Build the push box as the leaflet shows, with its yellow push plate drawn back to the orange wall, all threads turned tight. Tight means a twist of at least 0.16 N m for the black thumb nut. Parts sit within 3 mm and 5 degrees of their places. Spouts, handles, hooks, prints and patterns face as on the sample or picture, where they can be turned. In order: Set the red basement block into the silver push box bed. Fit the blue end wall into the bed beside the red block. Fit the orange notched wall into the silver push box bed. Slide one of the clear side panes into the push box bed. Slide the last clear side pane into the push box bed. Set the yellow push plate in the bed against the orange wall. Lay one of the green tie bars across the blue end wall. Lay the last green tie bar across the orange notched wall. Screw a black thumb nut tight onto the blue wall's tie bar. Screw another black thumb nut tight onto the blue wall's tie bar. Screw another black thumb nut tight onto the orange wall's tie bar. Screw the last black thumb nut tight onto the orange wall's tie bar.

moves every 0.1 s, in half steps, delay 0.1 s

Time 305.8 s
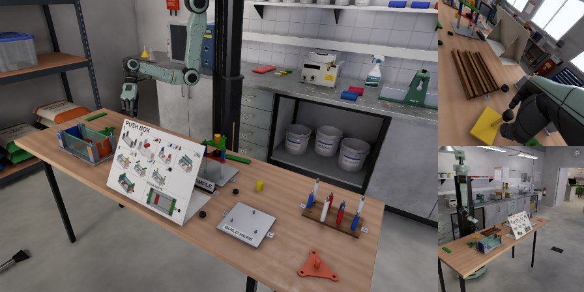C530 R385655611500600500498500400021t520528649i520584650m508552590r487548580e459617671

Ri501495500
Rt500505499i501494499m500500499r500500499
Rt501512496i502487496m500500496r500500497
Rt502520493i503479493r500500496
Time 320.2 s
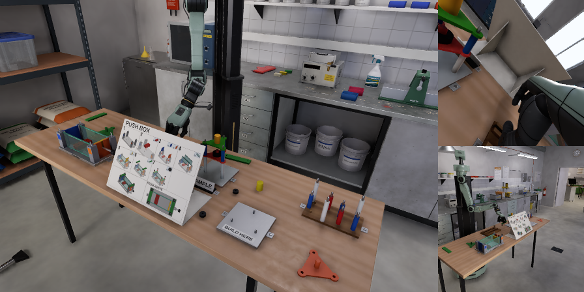C530 R458659542481598507453497412025t522525629i522586630m508552589r487549580e472616652

R602504514498496490500
R602506516498496490500
R602506516496498492500
R602504516496498492500
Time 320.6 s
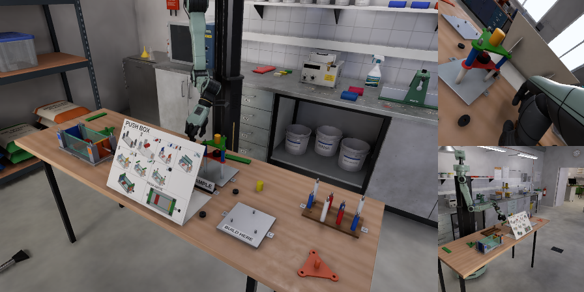C530 R484660546488599504455498411023t522527629i522586630m508552589r487549580e477616655

R602504518498496490500
R600504516498496490500
R600506512496496492500
R598506496496496492500
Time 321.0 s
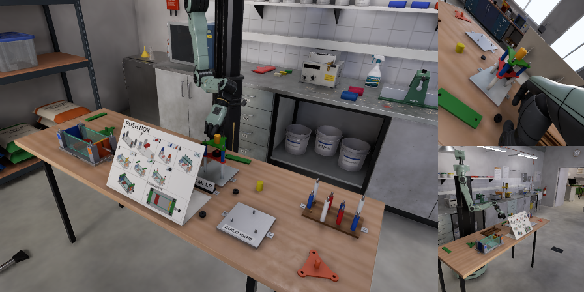C530 R507661549494600500457498410023t522527629i522586630m508552589r487549580e482615654

R592510478496496492500
R570528466498496494500
R546544466498498494500
R522546480
